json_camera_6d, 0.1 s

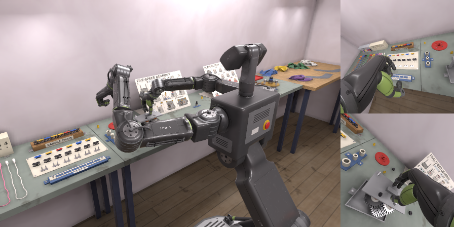R -136 -14 1465, 3 86 51, -64 -37 68, 27, tips 14 24 126, 24 65 125, 6 65 125, -10 40 66, -21 39 60. L -283 -28 1135, 7 82 56, 94 14 -32, 23, tips 17 -20 107, 16 -73 108, 6 -44 74, -10 -40 66, -22 -39 60. Base. Camera 769, -1 -91 -42
{"right": {"position": [-0.136, -0.014, 1.465], "rotation": [-0.771, 0.345, -0.535, -0.636, -0.372, 0.676], "gripper": 0.027, "thumb": [0.014, 0.024, 0.126], "index": [0.024, 0.065, 0.125], "middle": [0.006, 0.065, 0.125], "ring": [-0.010, 0.040, 0.066], "little": [-0.021, 0.039, 0.060]}, "left": {"position": [-0.283, -0.028, 1.135], "rotation": [0.342, -0.550, 0.762, 0.937, 0.142, -0.318], "gripper": 0.023, "thumb": [0.017, -0.020, 0.107], "index": [0.016, -0.073, 0.108], "middle": [0.006, -0.044, 0.074], "ring": [-0.010, -0.040, 0.066], "little": [-0.022, -0.039, 0.060]}, "base": [0.000, 0.000, 0.000]}

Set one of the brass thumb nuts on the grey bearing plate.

{"right": {"position": [-0.106, -0.046, 1.472], "rotation": [-0.771, 0.345, -0.535, -0.636, -0.373, 0.675], "gripper": 0.025, "thumb": [0.015, 0.023, 0.124], "index": [0.024, 0.070, 0.126], "middle": [0.006, 0.070, 0.125], "ring": [-0.010, 0.040, 0.065], "little": [-0.021, 0.039, 0.059]}, "left": {"position": [-0.283, -0.028, 1.135], "rotation": [0.342, -0.550, 0.762, 0.937, 0.142, -0.318], "gripper": 0.023, "thumb": [0.017, -0.020, 0.107], "index": [0.017, -0.074, 0.108], "middle": [0.006, -0.044, 0.074], "ring": [-0.010, -0.040, 0.066], "little": [-0.021, -0.039, 0.059]}, "base": [0.000, 0.000, 0.000]}
